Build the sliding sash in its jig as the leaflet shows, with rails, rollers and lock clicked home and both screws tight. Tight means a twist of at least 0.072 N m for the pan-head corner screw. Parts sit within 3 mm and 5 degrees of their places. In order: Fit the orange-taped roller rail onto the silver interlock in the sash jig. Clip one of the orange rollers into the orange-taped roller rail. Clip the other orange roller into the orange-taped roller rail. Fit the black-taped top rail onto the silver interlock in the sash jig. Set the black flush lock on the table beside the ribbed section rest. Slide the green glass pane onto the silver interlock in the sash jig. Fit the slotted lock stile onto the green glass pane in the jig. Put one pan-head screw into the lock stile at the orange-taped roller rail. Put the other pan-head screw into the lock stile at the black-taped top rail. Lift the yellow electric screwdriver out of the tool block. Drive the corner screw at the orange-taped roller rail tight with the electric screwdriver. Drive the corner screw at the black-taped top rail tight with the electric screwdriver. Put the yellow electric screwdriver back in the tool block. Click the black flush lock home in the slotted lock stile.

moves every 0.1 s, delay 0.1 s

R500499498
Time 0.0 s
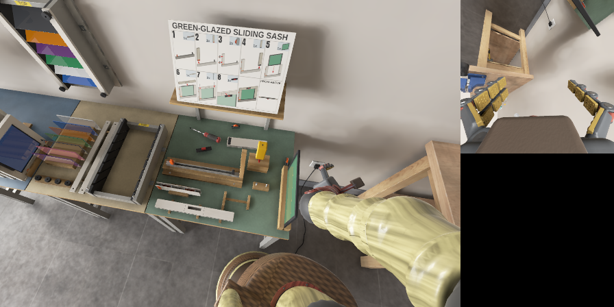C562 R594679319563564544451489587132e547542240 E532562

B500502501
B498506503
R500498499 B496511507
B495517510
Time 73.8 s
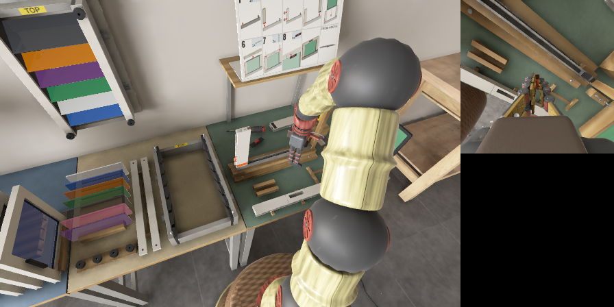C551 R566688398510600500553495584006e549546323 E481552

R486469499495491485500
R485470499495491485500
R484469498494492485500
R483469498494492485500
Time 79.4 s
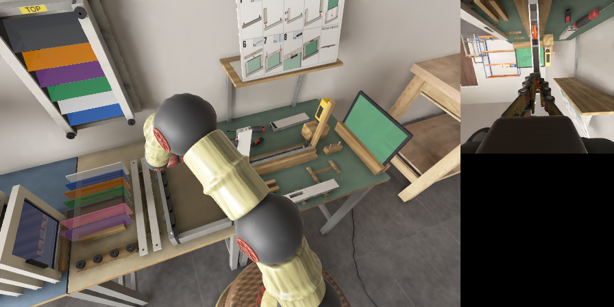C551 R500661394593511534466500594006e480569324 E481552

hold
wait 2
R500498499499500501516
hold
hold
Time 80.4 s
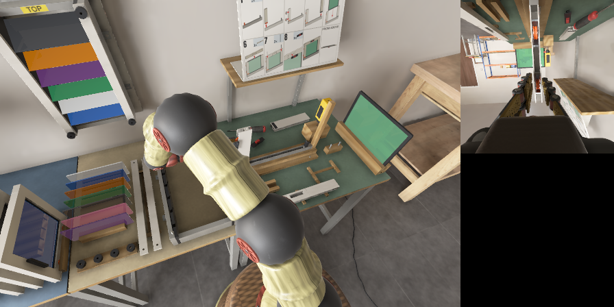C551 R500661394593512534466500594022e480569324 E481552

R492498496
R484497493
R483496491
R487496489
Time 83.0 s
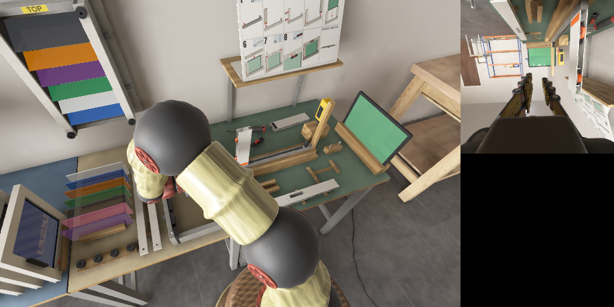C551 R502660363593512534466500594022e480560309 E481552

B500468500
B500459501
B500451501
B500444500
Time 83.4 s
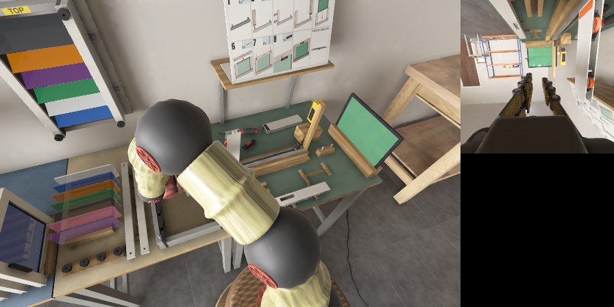C551 R503660363593512534466500594022e481560309 E481552

B500439500
B501435501
B501433501
B500432500
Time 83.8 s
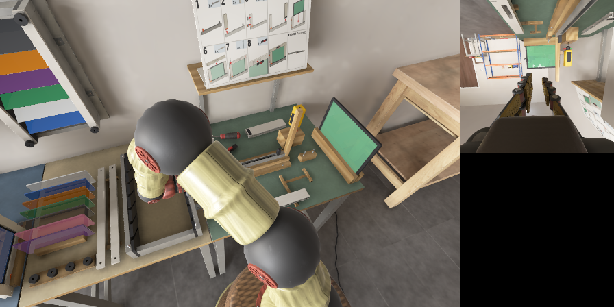C551 R503660363593512534466500594022e480560309 E481552

R501499499 B500432500
B500433500
B500436501
B500441501
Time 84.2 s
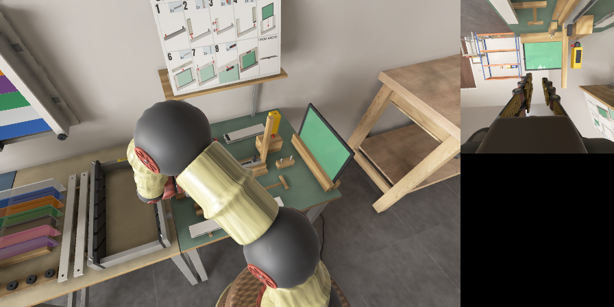C551 R502660363593512534466500594022e479560308 E481552

B500446500
B500453500
B500461500
B500470500
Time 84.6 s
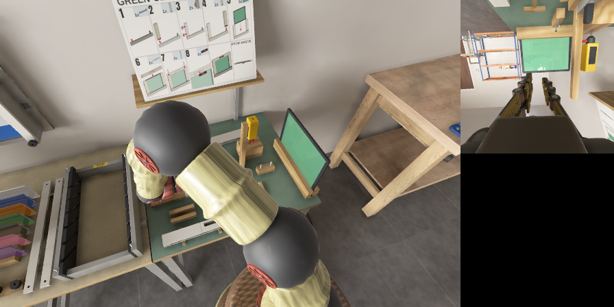C551 R501661363593512534466500594022e478560308 E481552

B500479501
B500489501
hold
hold
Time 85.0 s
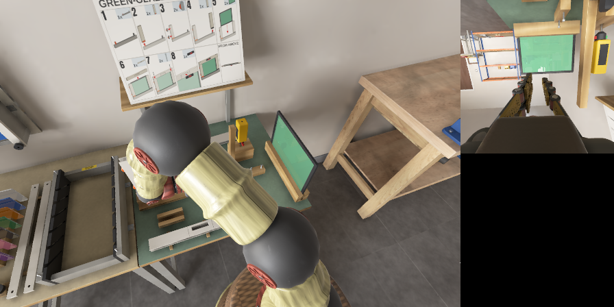C551 R501661363593512534466500594022e478561308 E481552

hold
hold
hold
R506495500499503503500
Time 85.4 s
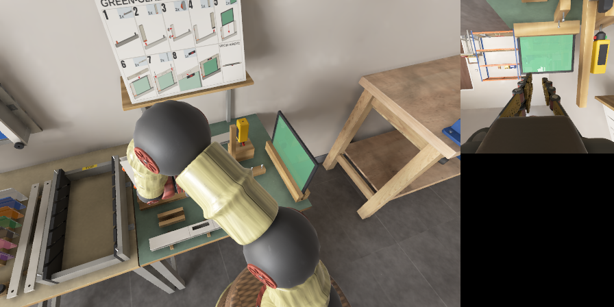C551 R502660363593512534466500594022e479560309 E481552

R509490501499506506500
R514486502498509509500
R517483502497512512540
R518481502497513513540
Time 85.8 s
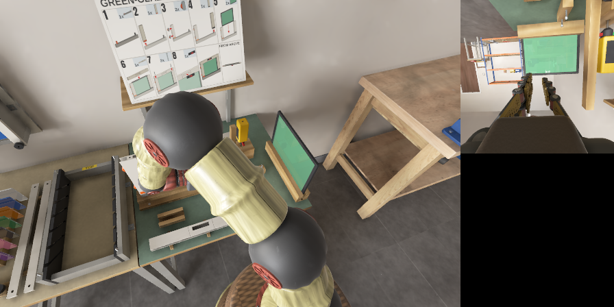C551 R506657364594520526474500596022e485555308 E481552

R518481502497513513540
R518482502497513513540
R517482503497513513540
R516482504497513513539
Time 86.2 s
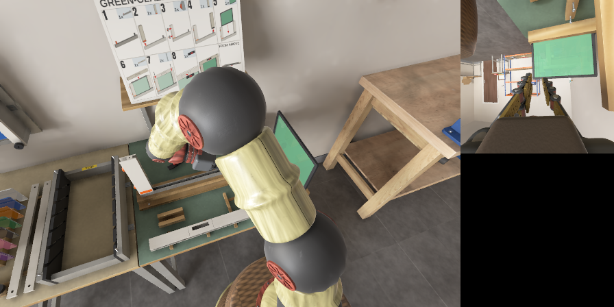C551 R513650365592540506493501600026e499546307 E481552

R516482504497512514500
R516482505497512514500
R516483505498512514500
R515484506498511514500
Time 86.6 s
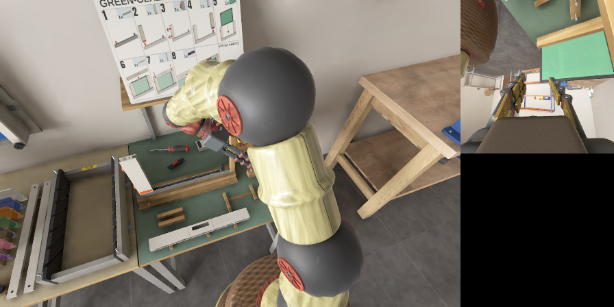C551 R519643367581558487511506599060e511540305 E481552

R514485507498511514500
R514486508498511515500
R514487509499510515500
R514487511499509516500
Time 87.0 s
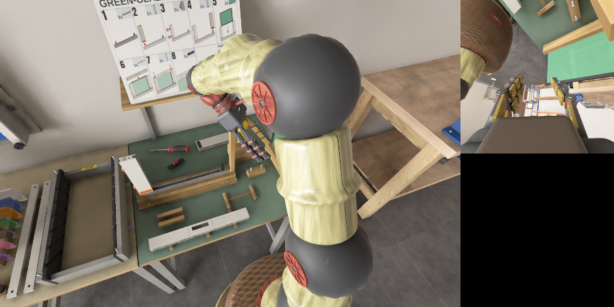C551 R525636370562573473526514596065e520536304 E481552

R512489511499508516500
R512491513500508517500
R511493514500507517500
R511493516501506517500
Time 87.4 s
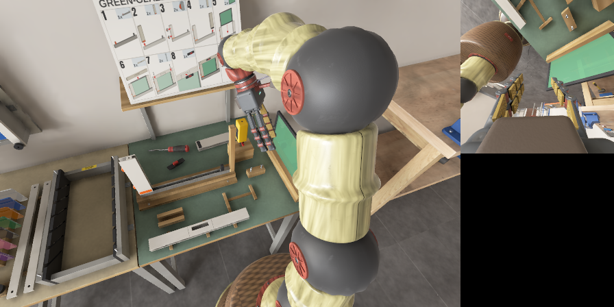C551 R530632376538586465534522592065e528535304 E481552

R510495518502505517500
R509497519502503518500
R507499520503502518500
R506501522504502518500
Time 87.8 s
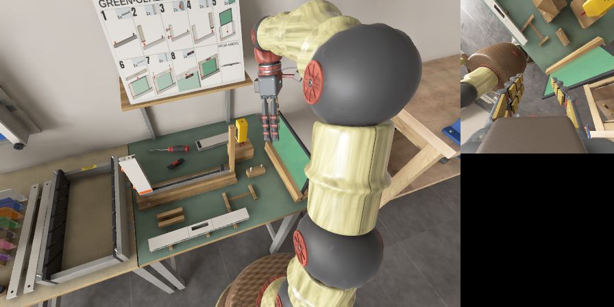C551 R534630384512593465533530589065e535536308 E481552

R504502524504501518500
R503505527505500518500
R501507529506499518500
R499508532506498518500
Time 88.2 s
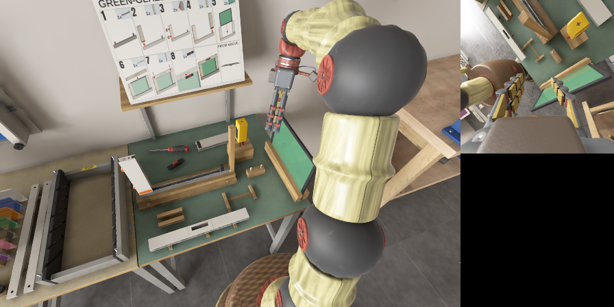C551 R536632395485594470526533591065e541539314 E481552

R498510535507497517500
R496514540507497517500
R493517543508496516500
R491520545508494515500
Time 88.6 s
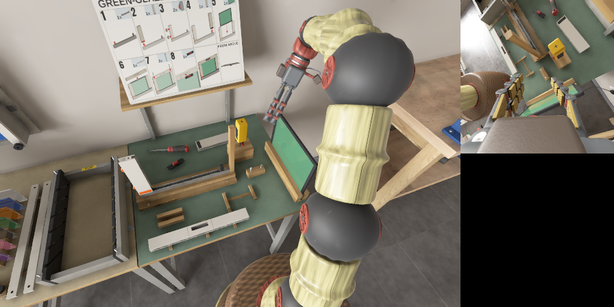C551 R535637411462590477514530595065e547546326 E481552

R489522544508494514500
R487527542508494512500
R486531540509493509500
R484535535508492507500
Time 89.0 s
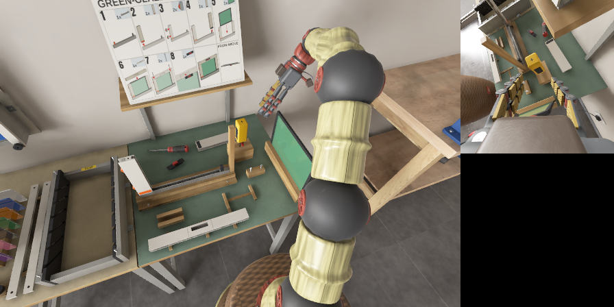C552 R531647430446582482499521598065e552561342 E481552

R481539530507492506500
R478542523507492505500
R476544517507492504500
R473545511506492503500
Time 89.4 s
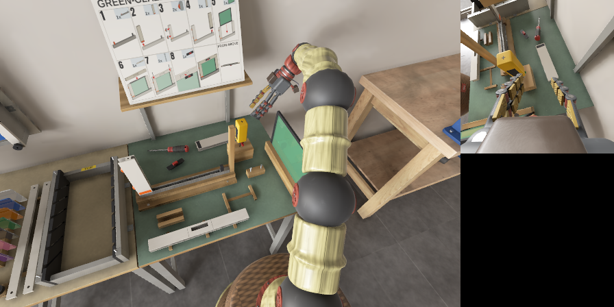C552 R524664444441579483485510598065e551579355 E481552

R471545507504493503500
R468545504504493502500
R468544502504493502500
R469541500504493502500
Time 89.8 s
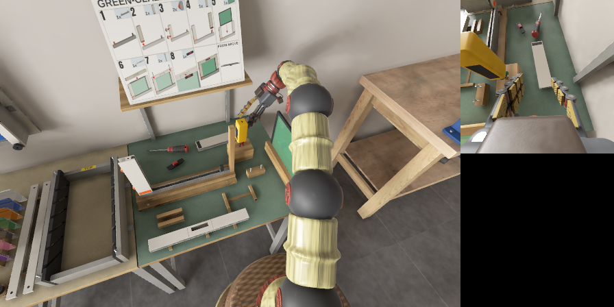C552 R513684449439577481473503596065e547593363 E481552

R472538500504493501500
R478529499503495501500
R485518499502497501500
R493507498
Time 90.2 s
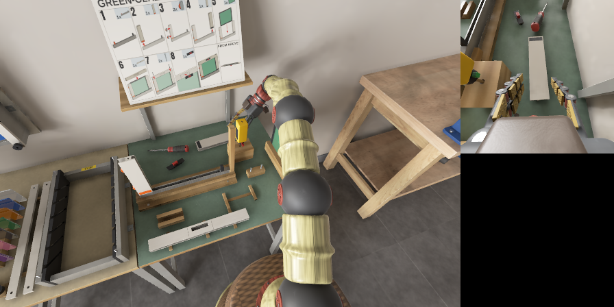C552 R501701450439577478464498593065e541605367 E481552

R497501498
hold
hold
hold
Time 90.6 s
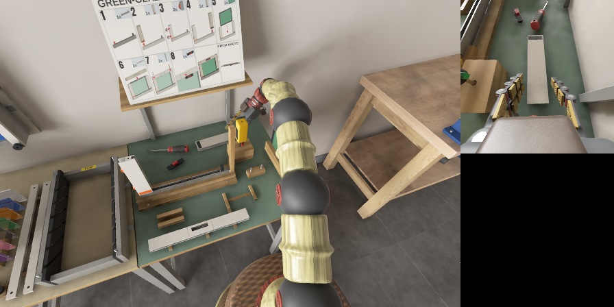C552 R500703450439576479463496593065e540606368 E481552

hold
R499497498
R498497498
hold
hold
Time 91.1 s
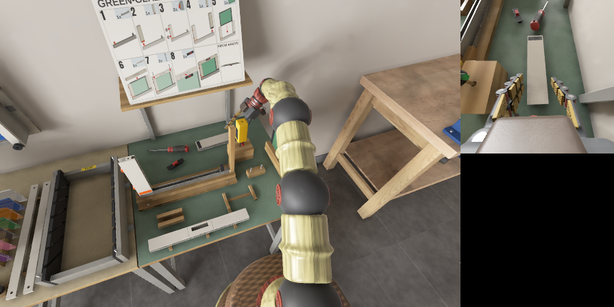C552 R499703450439576479463496593065e540606368 E481552

hold
R495502496499500499500
R490506494498499499500
R489509494
R492508495
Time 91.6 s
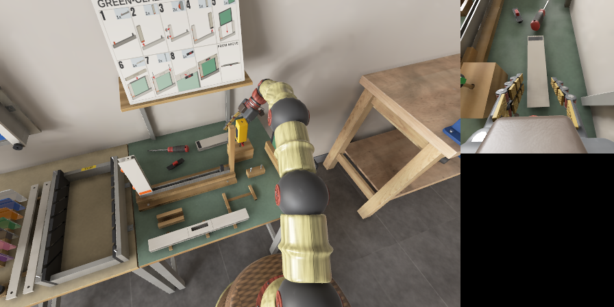C552 R497705449440577477462498593065e539607369 E481552

R496504496
R498499497
hold
R499498498500500500460
